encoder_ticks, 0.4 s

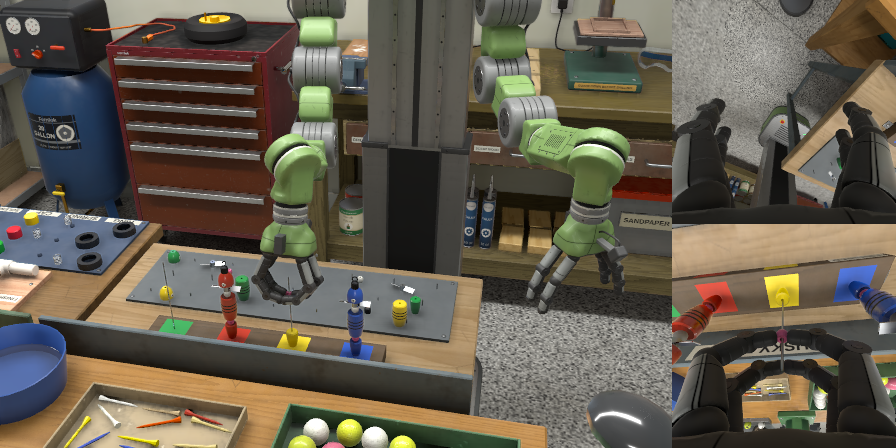R joints -9 28 4 83 133 123 59, 635 -125 135, 27 -2 -96, 7 100 0, 7, tips 18 -13 131, 18 10 131, -18 6 129, -18 -6 129. L joints 20 5 63 40 127 138 -130, 538 366 162, 0 0 -100, 53 -85 -1, 126, tips 18 74 147, 18 -74 147, -18 -74 147, -18 74 147. Torso joints 825. Base. Camera 1589 222 871, -84 -22 -50, -24 97 -2
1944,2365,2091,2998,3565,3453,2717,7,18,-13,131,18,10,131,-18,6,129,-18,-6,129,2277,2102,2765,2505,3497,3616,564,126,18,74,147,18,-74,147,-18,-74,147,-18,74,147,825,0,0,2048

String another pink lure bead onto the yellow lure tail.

1921,2225,2047,3125,3684,3109,2917,0,18,-7,127,18,1,126,-18,0,126,-18,0,126,2276,2103,2763,2504,3498,3614,566,126,18,74,147,18,-74,147,-18,-74,147,-18,74,147,825,0,0,2048
